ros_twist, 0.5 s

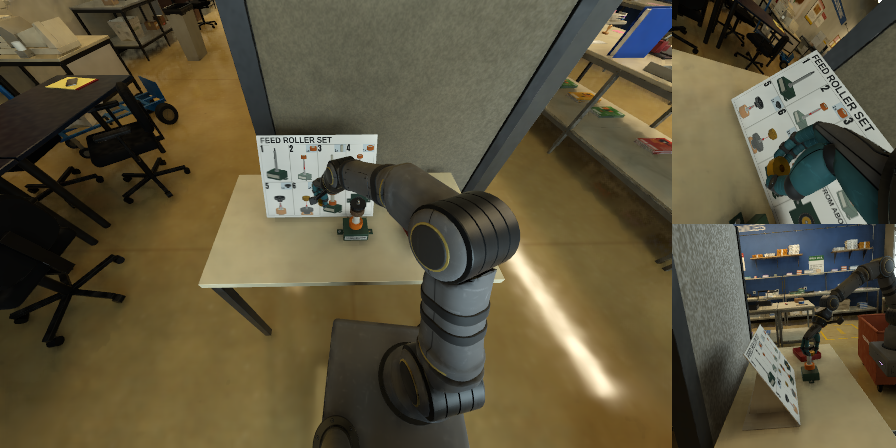R 498 259 990, -1 0 -100, 83 55 -1, 21, tips 12 23 104, 20 55 105, 5 58 105. Base. Camera 14 167 1510, 61 6 -79, 10 -100 0

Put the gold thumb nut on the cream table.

twist: {linear: {x: 0.000, y: 0.001, z: -0.138}, angular: {x: 0.00, y: 0.00, z: -0.02}}
gripper: {position: 0.007}
thumb: {thumb_x: 0.000, thumb_y: -0.012, thumb_z: 0.006}
index: {index_x: 0.000, index_y: 0.006, index_z: 0.001}
middle: {middle_x: 0.000, middle_y: 0.005, middle_z: 0.004}
cmd_vel: {linear: {x: 0.000, y: 0.000}, angular: {z: 0.000}}
